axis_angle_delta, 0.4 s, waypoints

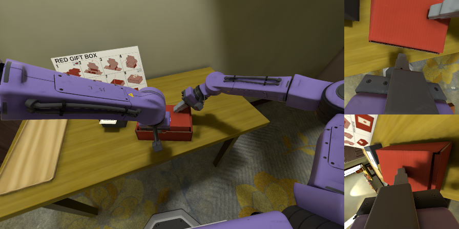R 564 -105 106, 14 70 -70, -14 -69 -71, 0. L 438 -10 140, 34 -7 -94, -19 -98 1, 0. Base. Camera 126 -12 570, 66 -11 -75, -16 -99 0

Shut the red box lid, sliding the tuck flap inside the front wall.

right position: 0.1 0.0 -1.4; rotation: -0.99 -0.02 -0.14 0.4; gripper: 0.0
left position: 0.2 1.3 0.9; rotation: 0.50 0.85 0.17 0.3; gripper: 0.0
base: 0.0 0.0 0.0
